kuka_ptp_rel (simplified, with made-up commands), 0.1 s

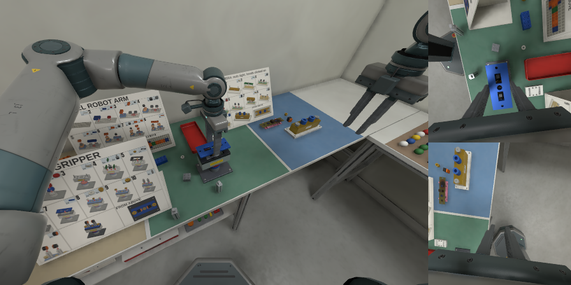R joints 110 70 -88 110 -76 107 108, 500 -440 307, 0 0 -100, -91 -42 0, 28. L joints 102 16 -102 103 -81 79 20, 550 2 162, 0 0 -100, 91 42 0, 58. Torso joints 728. Base. Head 0 46. Camera 136 -2 612, 69 0 -72, 0 -100 0

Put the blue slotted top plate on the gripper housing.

L: PTP_REL {A1 -0.04, A2 0.01, A3 -0.03, A4 0.01, A5 -0.05, A6 -0.03, A7 0.01}
L: GRIP(47.7)
